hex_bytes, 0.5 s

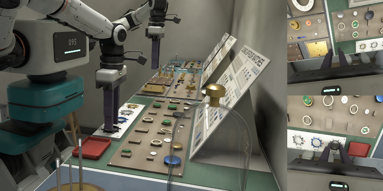R -85 300 763, -1 100 0, -23 0 -97, 35. L 57 190 1167, 0 100 0, -23 0 -97, 23. Base. Camera 332, 1 27 96, 100 -4 0

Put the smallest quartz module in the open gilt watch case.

8F992177870F81EB9EB93800800800800800800D12800800800
